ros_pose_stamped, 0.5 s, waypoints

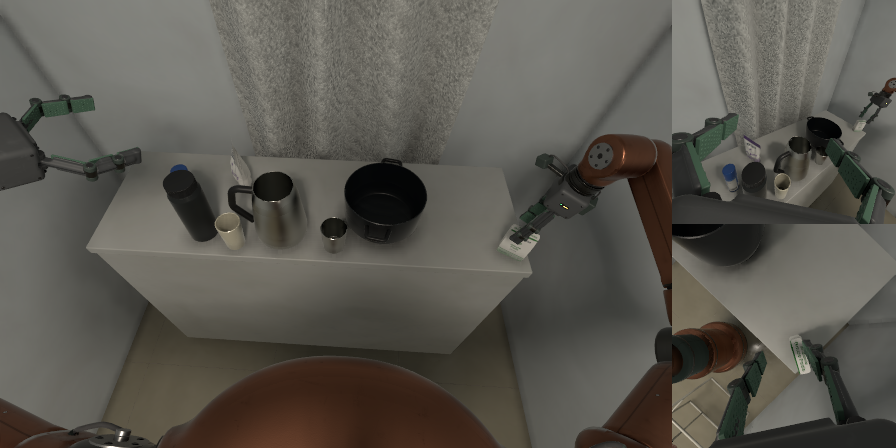R 596 -422 148, 10 17 -98, 85 -52 0, 65. L 527 407 460, 75 -58 -31, -65 -75 -16, 138. Camera 75 5 848, 58 4 -81, 6 -100 0
right_pose: {position: {x: 0.5961, y: -0.4221, z: 0.1482}, orientation: {x: -0.868, y: -0.486, z: -0.088, w: 0.050}}
right_gripper: {position: 0.0649}
left_pose: {position: {x: 0.5269, y: 0.4072, z: 0.4600}, orientation: {x: 0.741, y: -0.327, z: 0.569, w: 0.142}}
left_gripper: {position: 0.1380}

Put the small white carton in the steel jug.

right_pose: {position: {x: 0.6124, y: -0.4578, z: 0.1442}, orientation: {x: -0.864, y: -0.490, z: -0.105, w: 0.058}}
left_pose: {position: {x: 0.5270, y: 0.4069, z: 0.4601}, orientation: {x: 0.741, y: -0.327, z: 0.569, w: 0.142}}
